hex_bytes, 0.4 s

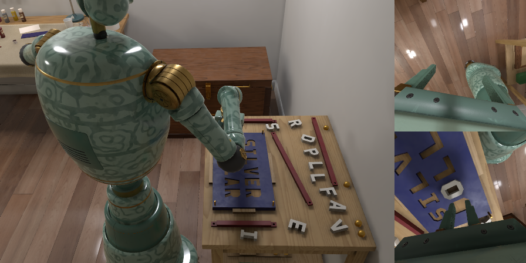R 86 991 1099, 0 100 0, -97 0 26, 24. L -457 982 1428, 0 100 0, 84 0 -54, 110. Base. Camera 1055, -3 65 76, 100 5 0

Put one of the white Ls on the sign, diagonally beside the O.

6138E07FE7FB80FB8CC8B800800800800800800000800800800
